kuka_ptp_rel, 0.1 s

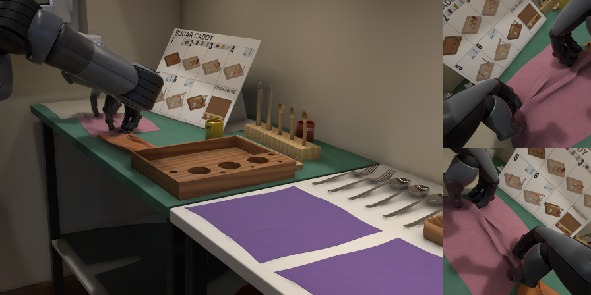R joints 51 35 -68 110 30 -92 90, 526 -8 820, -14 2 -99, 97 -18 -14, 28, tips 16 25 123, 26 69 125, 6 69 124, -15 69 121. L joints 60 62 -75 105 60 -50 36, 602 149 819, -13 7 -99, -87 47 15, 27, tips 17 -25 123, 25 -68 124, 6 -69 124, -15 -69 121. Torso joints 601. Base. Camera -591 -1311 1264, 74 61 -29, 64 -77 2

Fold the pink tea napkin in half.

R: PTP_REL {A1 -0.23, A2 0.05, A3 -1.07, A4 0.52, A5 -2.61, A6 -0.13, A7 1.11}
R: GRIP(27.8)
L: PTP_REL {A1 -1.58, A2 0.81, A3 0.37, A4 0.97, A5 -3.25, A6 2.17, A7 1.69}
L: GRIP(28.1)
